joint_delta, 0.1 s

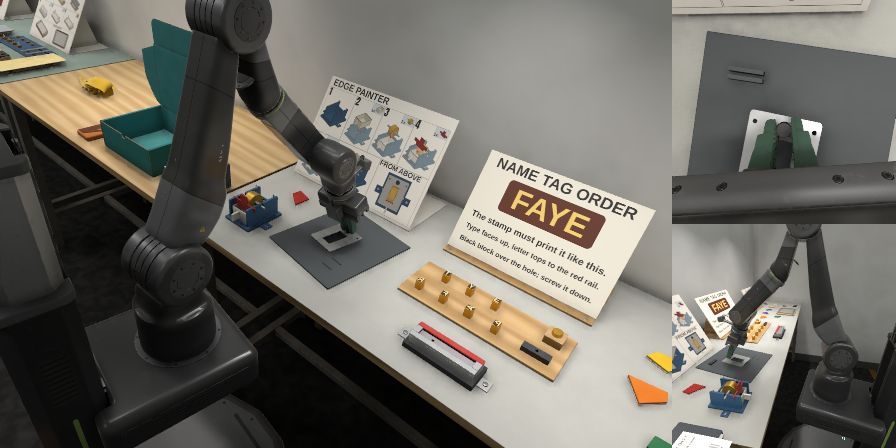R joints -11 29 108 3 22 -6, 517 26 34, 35 9 -93, 24 -97 0, 14. Torso joints 342. Camera -159 -689 714, 55 62 -57, 78 -62 7

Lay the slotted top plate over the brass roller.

R501464486495551505486
